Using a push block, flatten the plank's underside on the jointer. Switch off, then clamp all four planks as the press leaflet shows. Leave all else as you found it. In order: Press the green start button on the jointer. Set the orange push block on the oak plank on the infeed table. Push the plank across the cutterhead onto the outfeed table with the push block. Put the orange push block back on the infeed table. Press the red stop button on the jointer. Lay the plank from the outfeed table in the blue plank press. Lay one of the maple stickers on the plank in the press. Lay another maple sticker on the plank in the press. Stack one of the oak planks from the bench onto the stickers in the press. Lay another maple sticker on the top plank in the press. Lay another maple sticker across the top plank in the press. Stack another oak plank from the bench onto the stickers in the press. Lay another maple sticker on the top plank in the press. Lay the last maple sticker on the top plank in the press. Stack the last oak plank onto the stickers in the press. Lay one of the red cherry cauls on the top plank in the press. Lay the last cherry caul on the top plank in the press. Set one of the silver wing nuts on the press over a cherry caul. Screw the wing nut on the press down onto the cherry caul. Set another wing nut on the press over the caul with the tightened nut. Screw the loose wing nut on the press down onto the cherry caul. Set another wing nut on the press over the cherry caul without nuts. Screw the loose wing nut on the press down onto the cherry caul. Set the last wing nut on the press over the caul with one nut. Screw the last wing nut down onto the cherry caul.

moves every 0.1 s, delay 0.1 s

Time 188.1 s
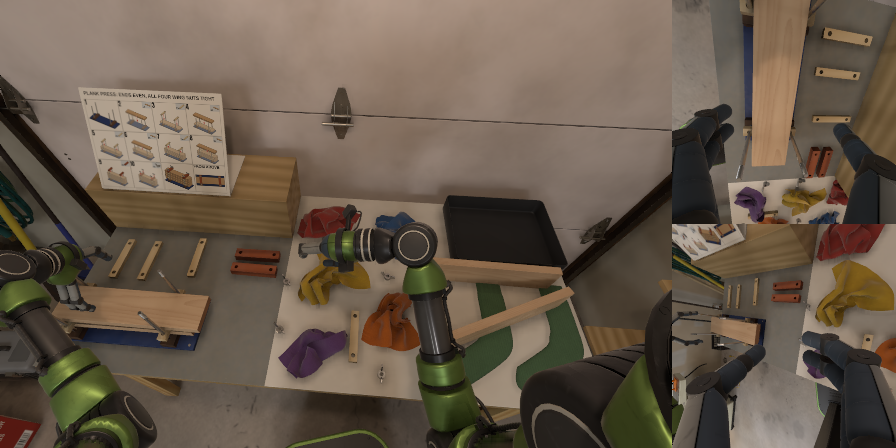C552 R490651344448579533585550515040t500471646i512528647m488528646e552658255 L354684345498599514507486599112t500565646i512436646m488436646e414648261

L500561502491501499500
L500562502491501499500
L501560501492501499500
L501552500494501500500
L501542499
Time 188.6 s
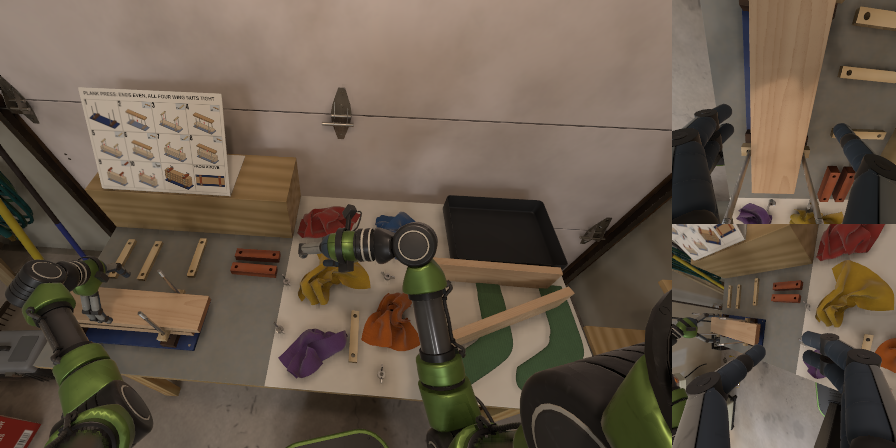C552 R490651344448579533585550515040t500471646i512528647m488528646e552658254 L353708345500600502508498600112t500565646i512436646m488436646e412646265

L501535499
L501529499
L501520499
hold
hold
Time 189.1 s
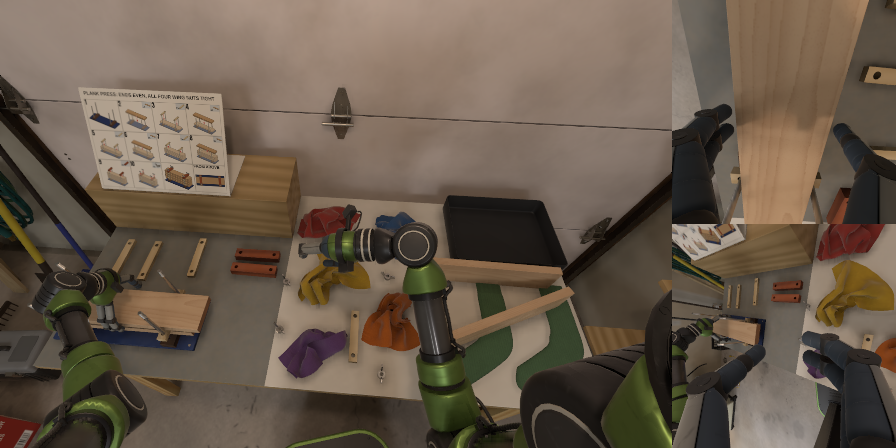C552 R490651344448579533585550515040t500471646i512528647m488528646e552658254 L353721345500600500508500600112t500565646i512436646m488436646e410644267

hold
hold
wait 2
L501500499
hold
L501500500
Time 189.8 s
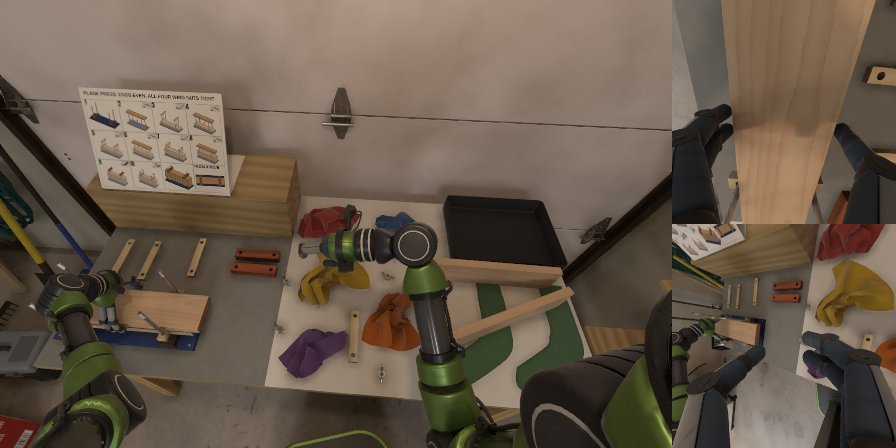C552 R490651344448579533585550515040t500471646i512528647m488528646e552658254 L353722345500600500508500600112t500565646i512436646m488436646e410644267

hold
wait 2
L501499499t500496500i500505500m500505500
Lt500495500
Lt500495500i500505500m500505500
Lt500495500i500506500m500506500
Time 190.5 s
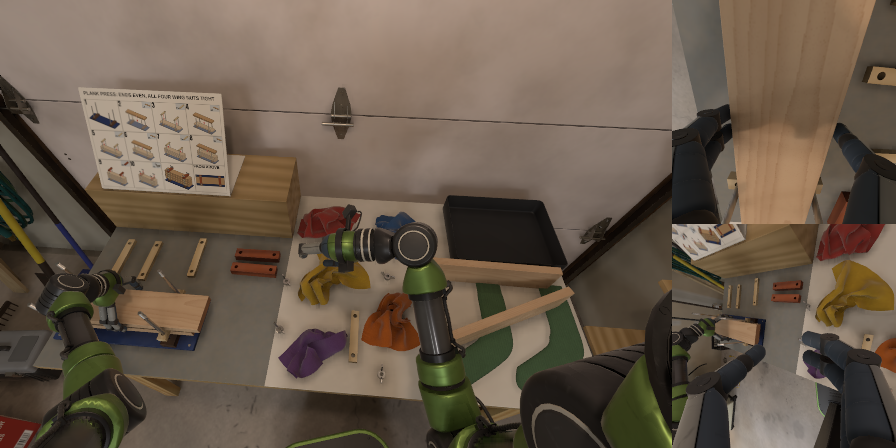C552 R490651344448579533585550515040t500471646i512528647m488528646e552658254 L353722345500600500508500600102t500560646i512441646m488441646e410644267

Lt500495500i500506500m500506500
Lt500495500i500501500m500501500
Lt500494501i500505501m500506501
Lt500479500i500517501m500517501
Lt500465498i500529500m500529500
Lt500461495i500533498m500533498
Lt500460495i500534498m500534498
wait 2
L498496499
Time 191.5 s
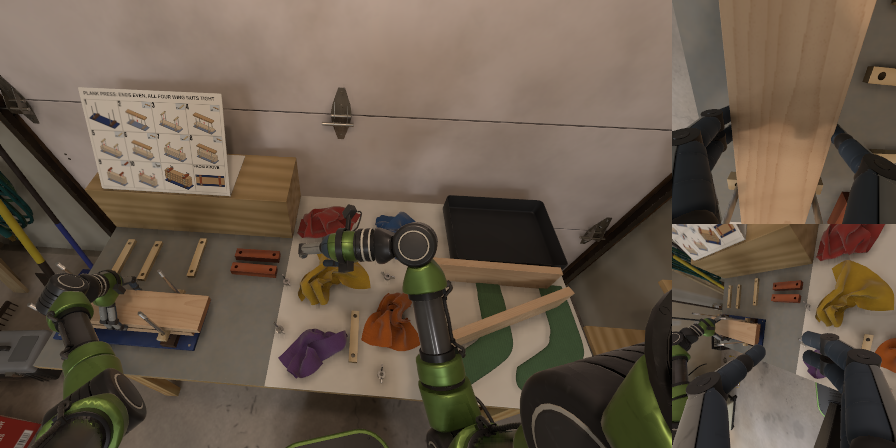C552 R490651344448579533585550515040t500471646i512528647m488528646e552658254 L353722345500600500508500600093t500555645i512444647m488444646e410644267

L494493500
L489493500
L484493501
L482494501
L482494501
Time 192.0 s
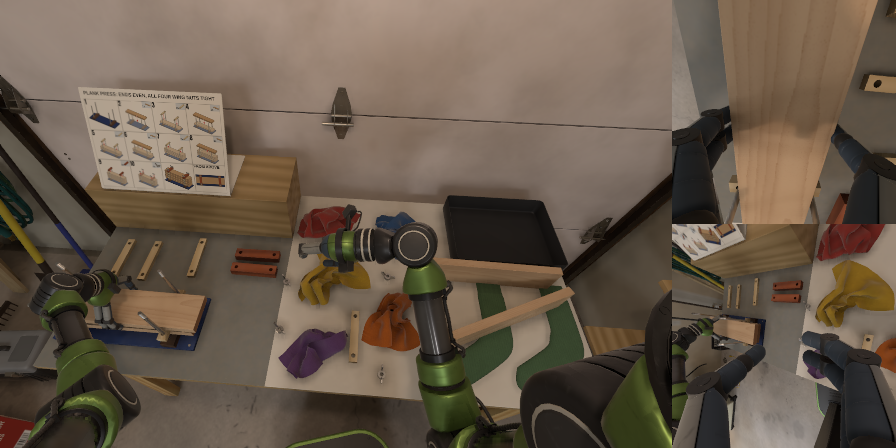C552 R490651344448579533585550515040t500471646i512528647m488528646e553658254 L349721345500600500508500600093t500555645i512444647m488444647e407642269

L487497501
L492501500
L497502499
hold
hold
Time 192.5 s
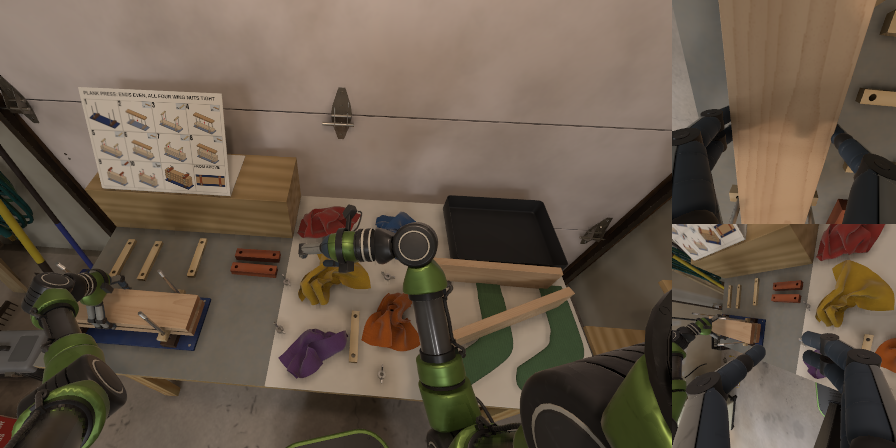C552 R490651344448579533585550515040t500471646i512528647m488528646e552658254 L345722346500600500508500600093t500555645i512444647m488444646e403639271

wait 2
L501500499t500470498i500526500m500526500
Lt500490501i500509501m500509501
Lt500501500i500499500m500499500
Lt500502500i500498500m500498500
Lt500503500i500497500m500497500
L501500499t500503500i500496500m500496500
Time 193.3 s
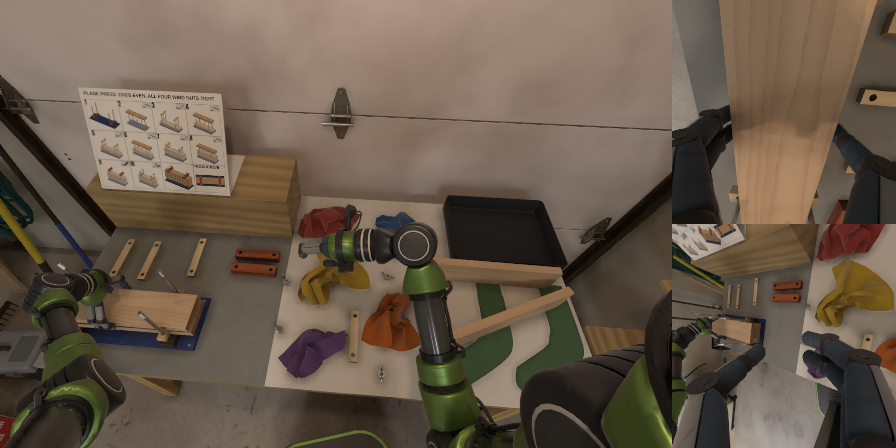C552 R490651344448579533585550515040t500471646i512528647m488528646e552658254 L345722346500600500508500600100t500558645i512441647m488441646e403638272

Lt500508500i500493500m500493500
Li500496500m500496500
Lt500504500i500498500m500498500
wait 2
L501498499
L501495499
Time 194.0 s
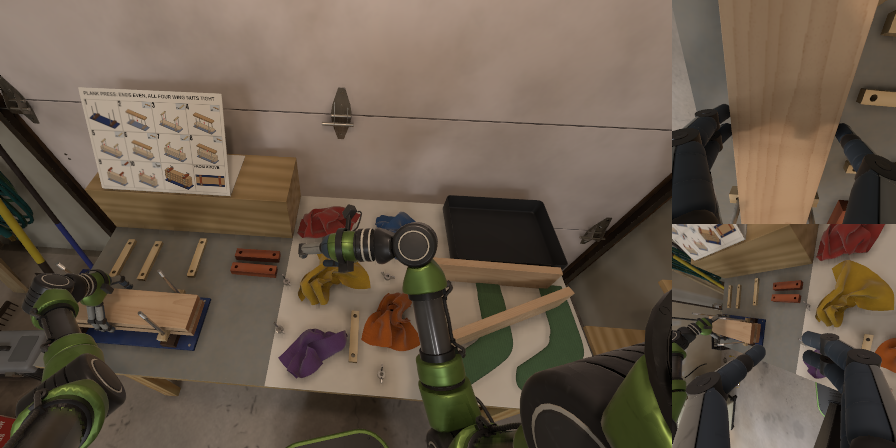C552 R490651344448579533585550515040t500471646i512528647m488528646e552658254 L345722346500600500508500600112t500565645i512436647m488436647e403638272

L501483499
L501468499
L501452499
L502441499
L501433499
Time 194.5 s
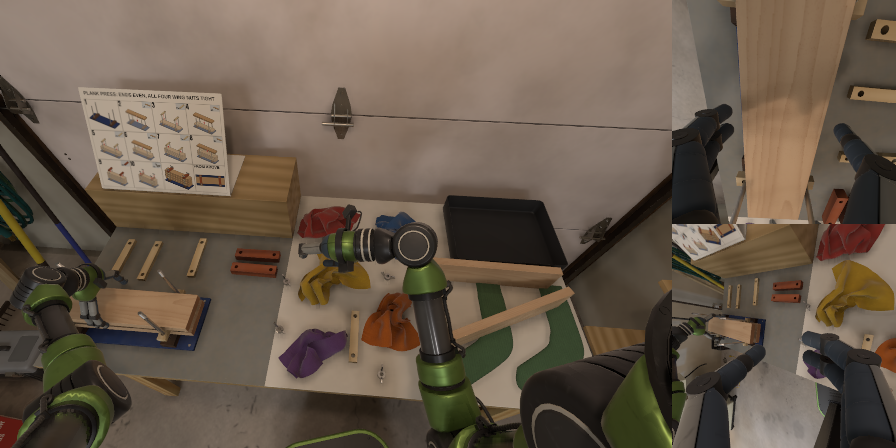C552 R490651344448579533585550515040t500471646i512528647m488528646e552658254 L345710346500600500508500600112t500565645i512436647m488436647e405641269

L502431499
L501430499
L501433499
L501450499
hold
